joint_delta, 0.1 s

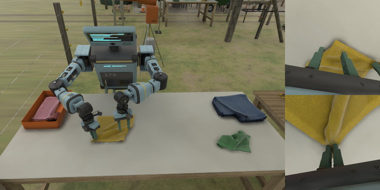R joints 105 26 -82 78 76 -75 -98, 626 -117 35, 18 17 -97, 49 84 24, 6. L joints 117 16 -89 76 78 -87 -105, 613 73 101, 17 4 -98, 26 -97 1, 45. Torso joints 386. Base. Camera 1417 136 931, -81 5 -58, 5 100 1

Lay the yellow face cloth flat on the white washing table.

R497529502524502498531501
